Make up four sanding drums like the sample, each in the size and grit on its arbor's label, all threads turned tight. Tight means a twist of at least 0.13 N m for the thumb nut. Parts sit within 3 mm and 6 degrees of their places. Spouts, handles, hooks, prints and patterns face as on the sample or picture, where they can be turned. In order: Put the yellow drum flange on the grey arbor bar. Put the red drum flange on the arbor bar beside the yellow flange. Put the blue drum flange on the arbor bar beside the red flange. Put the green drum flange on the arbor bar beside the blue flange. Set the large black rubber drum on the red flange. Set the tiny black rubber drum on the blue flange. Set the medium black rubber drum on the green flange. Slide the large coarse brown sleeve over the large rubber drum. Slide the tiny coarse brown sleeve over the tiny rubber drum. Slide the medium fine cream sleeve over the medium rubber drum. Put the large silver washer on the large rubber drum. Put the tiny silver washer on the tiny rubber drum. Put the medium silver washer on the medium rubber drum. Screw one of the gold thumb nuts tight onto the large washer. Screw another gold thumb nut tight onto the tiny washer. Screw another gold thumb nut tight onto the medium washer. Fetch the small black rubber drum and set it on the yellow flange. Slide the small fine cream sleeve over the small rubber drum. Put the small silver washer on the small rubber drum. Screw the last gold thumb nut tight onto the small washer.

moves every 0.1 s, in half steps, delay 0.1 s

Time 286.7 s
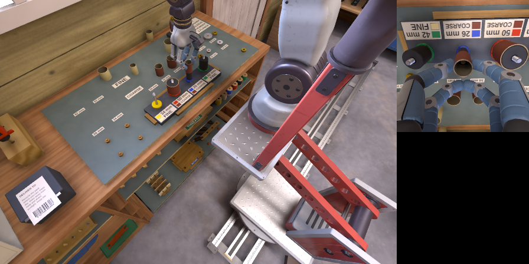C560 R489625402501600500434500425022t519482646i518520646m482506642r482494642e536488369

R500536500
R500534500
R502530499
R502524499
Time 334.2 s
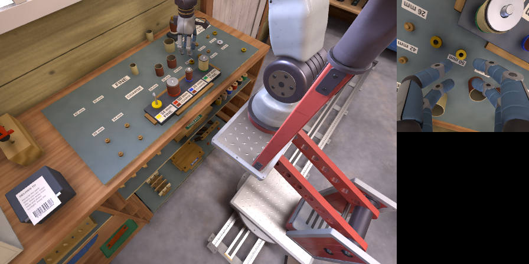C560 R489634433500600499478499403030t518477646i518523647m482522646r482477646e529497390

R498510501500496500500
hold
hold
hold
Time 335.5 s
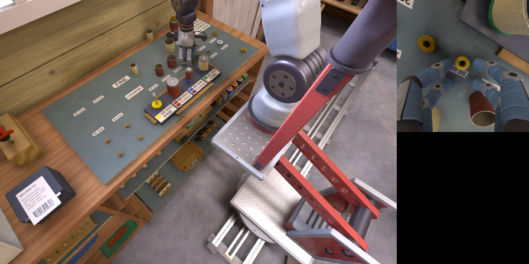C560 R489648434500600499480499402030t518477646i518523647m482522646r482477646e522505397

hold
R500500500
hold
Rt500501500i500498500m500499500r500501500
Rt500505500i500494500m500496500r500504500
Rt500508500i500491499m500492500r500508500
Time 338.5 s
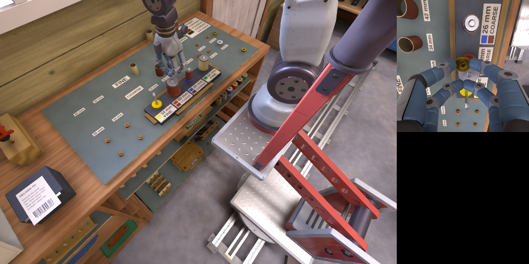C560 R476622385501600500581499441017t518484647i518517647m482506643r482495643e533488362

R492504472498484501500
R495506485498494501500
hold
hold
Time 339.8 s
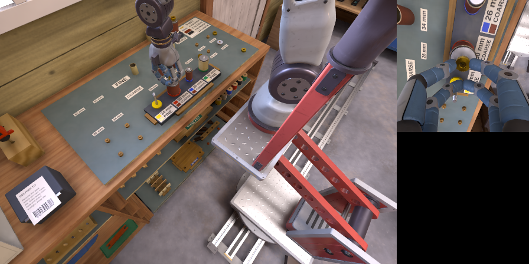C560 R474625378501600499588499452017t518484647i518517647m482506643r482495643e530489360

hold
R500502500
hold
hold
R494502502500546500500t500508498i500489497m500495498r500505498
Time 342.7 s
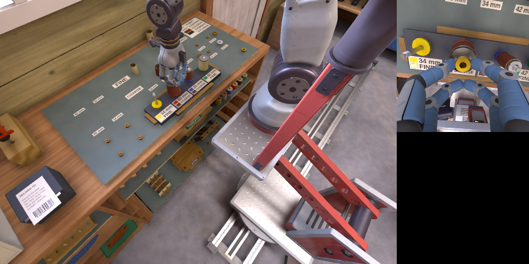C560 R480626379501600499562500578019t519483647i518518647m482508644r482493643e533488361

R484500490500616500500
R482500494500616500500t500505498i500492498
R483500499500610500500
R490500501500570500500t500505498i500492497
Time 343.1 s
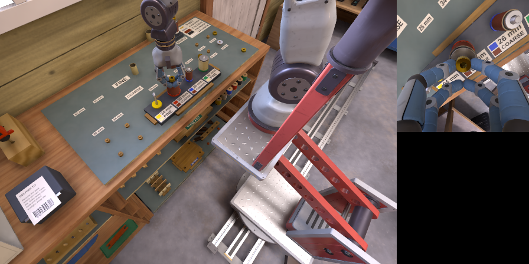C560 R477626378501600499600499506019t518484647i518519647m482508644r482493643e531488360

R497500500500526500500i500491497
hold
Rt501506498
R500500500t501504498i500494497m500501500r500499500
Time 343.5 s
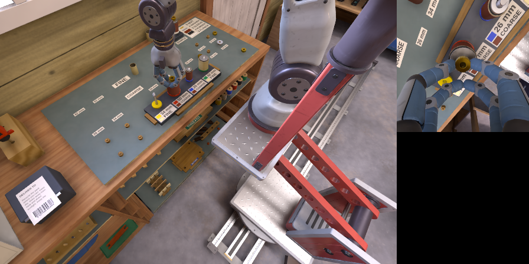C560 R476626378501600499599499485019t518483647i518518647m482508644r482493643e530489360

Rt501500498i500498497m500505500r500495500
Rt500497498i500500498m500511502r500488502
Rt500496498i500501498m500512502r500488502
Rt500496499i500502499m500509502r500490502
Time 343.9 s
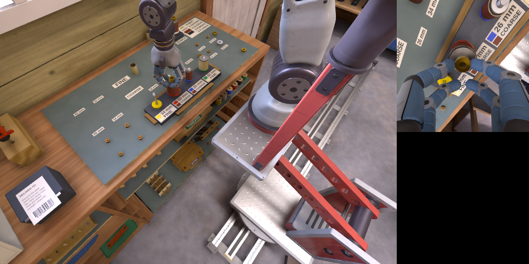C560 R476626378501600499599499485022t519481645i518519645m482514645r482486644e530489360

Rt500497501m500506501
Rt500499502i500503501m500503501r500496501
Ri500503502r500498501
Rt500500501i500502502
Ri500500501
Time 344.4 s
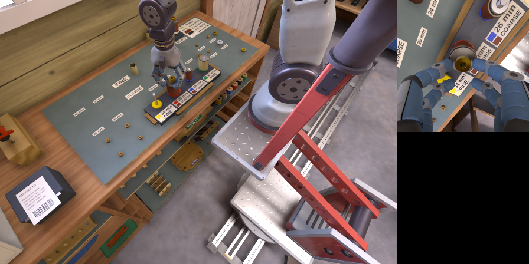C560 R476626378501600499599499485029t519478647i518523647m482522646r482478646e530489360

hold
R502500499500492500500
R507500499500454500500
R514500501500410500500
R517500504500388500500
R516500507500384500500
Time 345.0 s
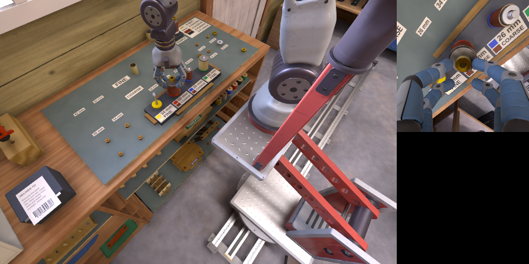C560 R477626378501600499598499518029t519478647i518522647m482522646r482478646e531488360

R516500510500384500500
R512500514500384500500
R509500516500384500500
R507500518500384500500
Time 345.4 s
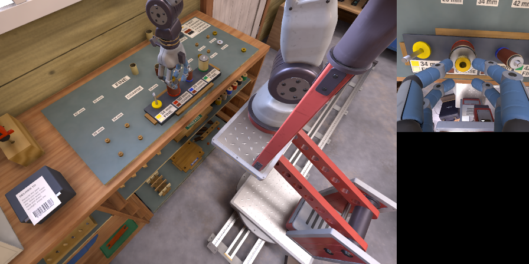C560 R480626380501600500552500586029t519478647i518522647m482522646r482478646e533488361

R503498519498384501500
R497500518498382501500
R493500516500382500500
R490500516500384500500
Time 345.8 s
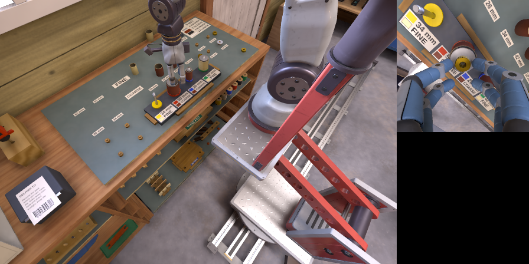C560 R481626383501600499469501595029t519478647i518522647m482522646r482478646e533488362

R488500513500384500500
R487500509500384500500
R484500506500382500500
R483500504500382500500
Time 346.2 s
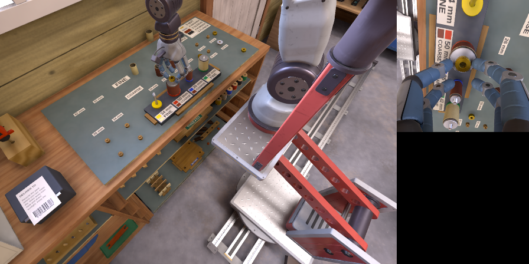C560 R479626386501600499408501540029t519478647i518522647m482522646r482478646e531489364

R482500500500384500500
R482500494500384500500
R482500491500384500500
R485500489500384500500
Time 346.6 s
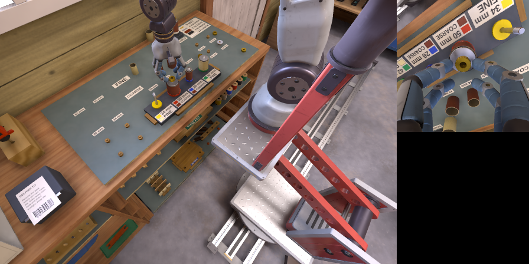C560 R475626386501600500410501457029t519478647i518522647m482522646r482478646e529490364

R488500486500384500500
R493500482500384500500
R496500483498384501500
R499500483497384500500
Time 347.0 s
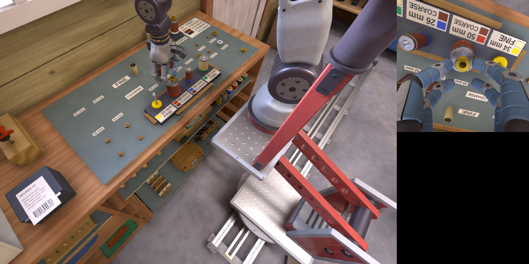C560 R472626383501600500473500404029t519478647i518522647m482522646r482478646e528490363

R504500483500382500500
R509500482500382500500
R511498485500384500500
R511500488500392500500
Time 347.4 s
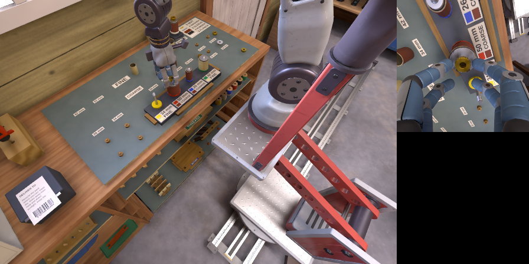C560 R473626380501600500555499417029t519478647i518522647m482522646r482478646e528490361

R508498494500430500500
R503500497
hold
hold
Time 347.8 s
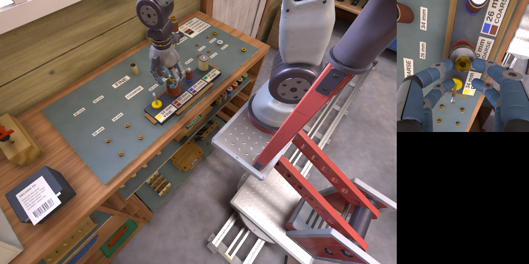C560 R474626378501600500589499455029t519478647i518522647m482522646r482478646e530489360

R498500501500506500500t500502500i500498500m500499500r500501500
R498500501500512500500t500505500i500495500m500496500r500505500
R498500501500514500500t500505500
R498500501500520500500t500505500i500495500m500496500r500505500
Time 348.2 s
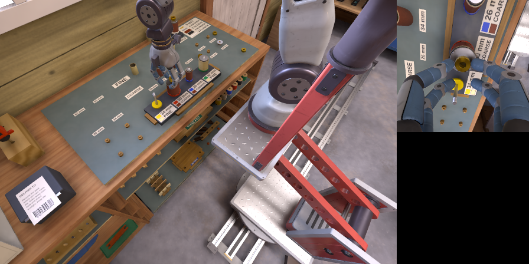C560 R474626378501600500587499450023t519481647i518519647m482520646r482480646e529489360

R492500506500556500500t500501500i500499500m500499500r500501500
R491500511500592500500t500506498i500492497m500493498r500507498
R490500513500610500500t500511495i500485493m500486494r500514494
R493500516500614500500t500514494i500480491m500482492r500518492
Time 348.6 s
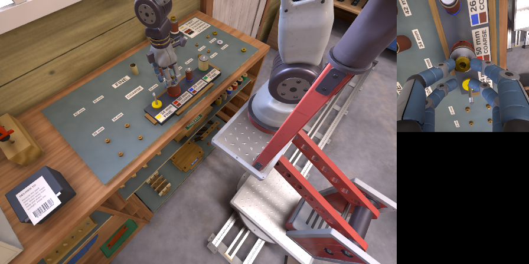C560 R473626380501600500554499416019t518483647i518517646m482515645r482486646e529489361

R497500518500614500500i500481492m500487494r500513494
R500500518500614500500t500514494i500480492m500492497r500508497
R504500517502614499500
R509500516502616499500
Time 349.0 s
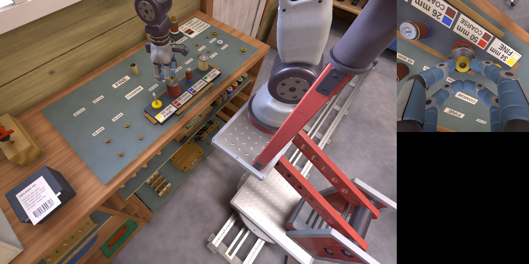C560 R472626383501600499474499404017t518484646i518517646m482506642r482494642e528490363

R510498515500616500500t500514495
R513498512500614500500
R516500510502614499500t500513495i500481493m500494497r500506497
R518500506502614499500t500512495i500482493m500495498r500505498
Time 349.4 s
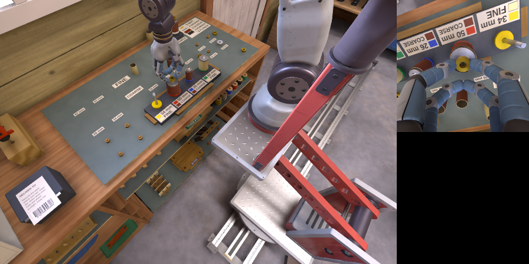C560 R475626386501600499411501455017t518484646i518517646m482506642r482494642e529490364

R517500501500614500500t500510496i500484494m500496499r500503499
R519500497500614500500t500509496i500485495m500498499r500502499
R517498496500614500500i500486495m500498499r500502499
R516500491500614500500t500508497i500487496m500499500r500501500
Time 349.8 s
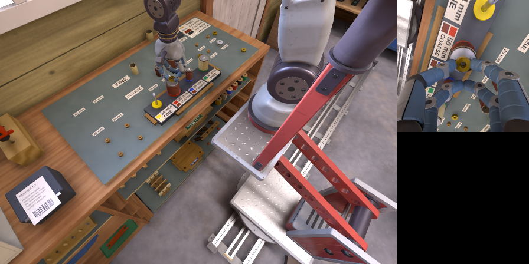C560 R478626386501600499407501536018t518484646i518518646m482507643r482494643e531489364

R514500488500614500500
R511498485502616499500
R507500484502616499500
R503500482500614500500i500488496m500499500r500501500
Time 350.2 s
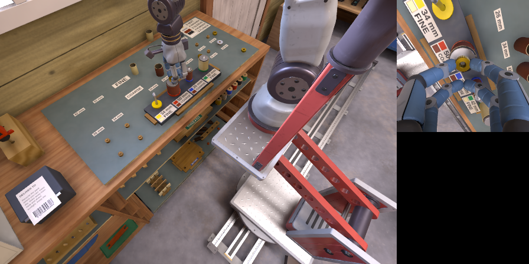C560 R481626384501600500465500594018t518484647i518517646m482507643r482493643e533488362

R500500482500614500500t500508497i500489496m500500499r500500499
R497500481500614500500t500507497m500501500
R493500482500614500500i500490497r500499500
R490500485500614500500i500489496r500500501
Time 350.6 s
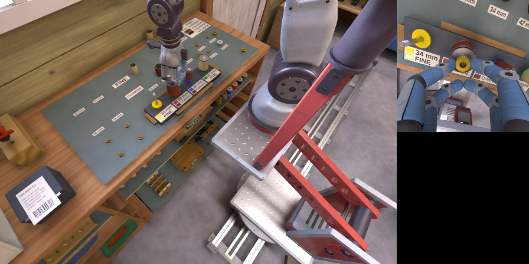C560 R480626380501600500555500584018t518483646i518517647m482508643r482493643e533488361

R487500488500616500500t500510497i500486495m500497499r500503499
R485500492500616500500t500511496i500484494m500495498r500505498
R483500496500614500500i500485494r500504498
R485500497500606500500t500510496i500486495m500498499r500502499
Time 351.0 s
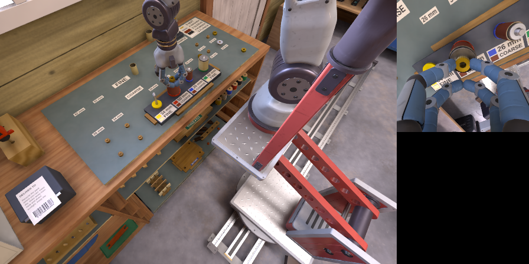C560 R478626378501600500597499525018t518484647i518517646m482507643r482494643e532488360

R489500499500568500500t500509497i500488496m500499500r500501500
R497500500500526500500t500508497m500500501r500500499
R500500500i500489496r500499500
Rt500507497m500501500
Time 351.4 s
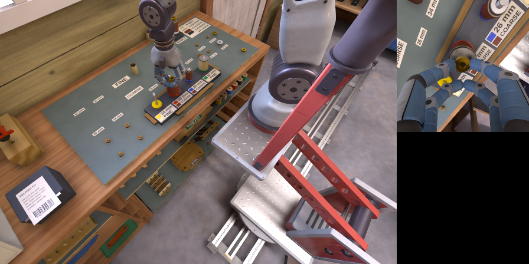C560 R476626378501600500599499485018t518483647i518517646m482508644r482493643e530489360

Rt500506498i500493498
Rt500502499i500497499
R500500500500496500500t500499500i500501500
R502500499500494500500
R502500499500490500500t500499500i500501500m500501500r500499500
R502500499500482500500t500499500m500502500r500498500
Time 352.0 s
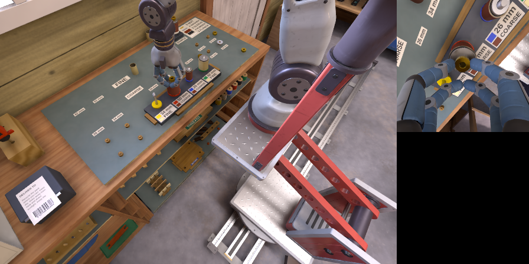C560 R476626378501600500599499487021t518482647i518518647m482508643r482493643e530489360

R504500499500470500500t500497500i500503500m500504501r500496500
R511500501500438500500t500496500i500505500m500509502r500491502
R515500503500406500500t500497500m500510503r500490503
R516500507500390500500i500502500m500509502r500491503
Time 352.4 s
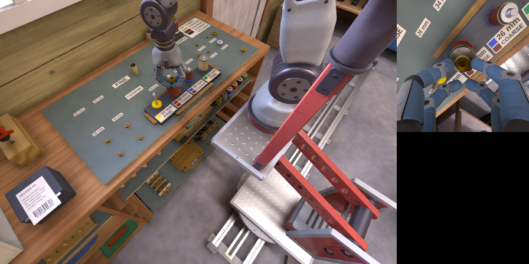C560 R477626377501600500599499513026t518479647i518521647m482512644r482489643e531488360

R513500510500388500500r500494502
R512498514498386501500i500499500r500496501
R510498515498386501500m500502501
R509500516500386500500
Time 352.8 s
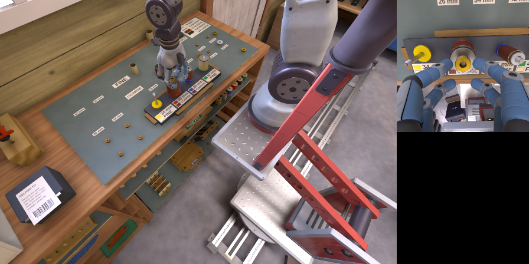C560 R480626379501600500558500581030t518478647i518523647m482521646r482480646e533488361

R504502517500386500500m500501500r500499500
R499500517500386500500
R496500517500388500500
R493500516500388500500
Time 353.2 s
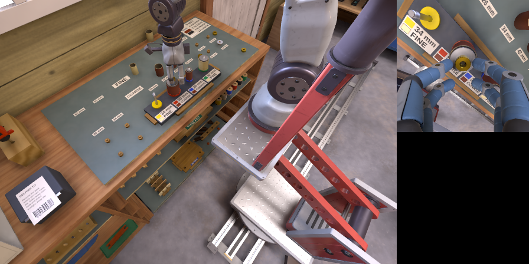C560 R481626383501600499479501598029t518478647i518522647m482522647r482478646e533488362

R489500515500386500500
R486500512500386500500
R484500509500386500500
R484500506500386500500
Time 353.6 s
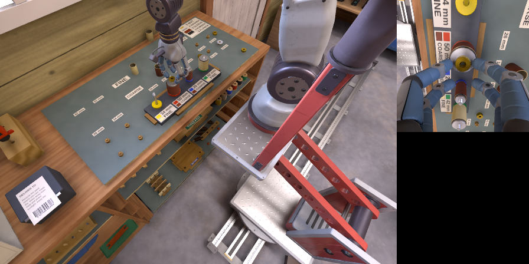C560 R479626386501600500414501551029t518478647i518522647m482522646r482478646e532489363

R483500501500386500500
R482500497500386500500
R482500494500388500500
R485500492500388500500
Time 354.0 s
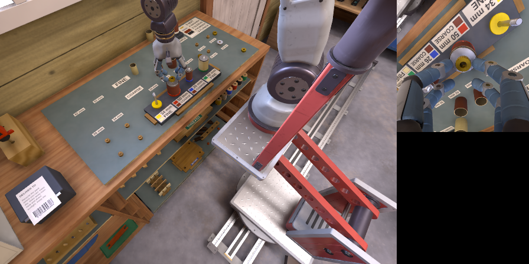C560 R475626386501600500404501470029t518478647i518522647m482522646r482478646e529490364

R488500489500386500500
R490500485500386500500
R493500482500386500500
R496500483499386498500
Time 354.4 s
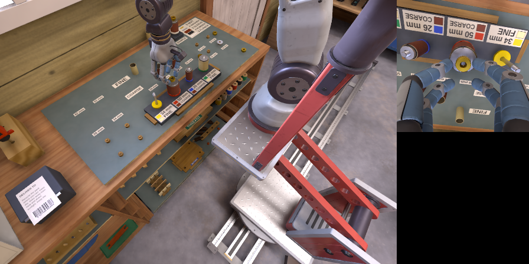C560 R473626384501600500457500410029t518478647i518522647m482522646r482478646e528490363

R500500484497388500500
R503500482498388501500
R507500484500386500500
R511500485500386500500
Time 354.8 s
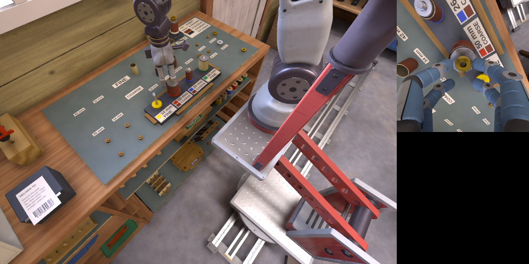C560 R472626381501600499537499407029t518478647i518522647m482522646r482478646e528490362

R512500490500394500500
R508498494498434501500
R503500497500474500500
R500500500500496500500
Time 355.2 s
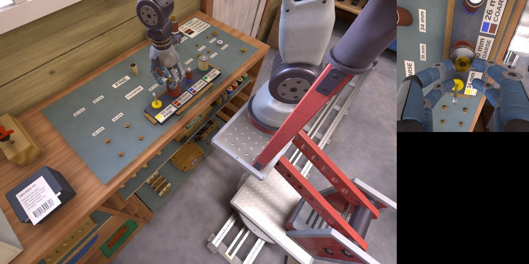C560 R474626378501600500588499453029t518478647i518522647m482522646r482478646e529489360

hold
Rt500503500i500498500m500499500r500501500
R500500500500506500500t500506500i500495500m500496500r500505500
R498500501500512500500i500495500
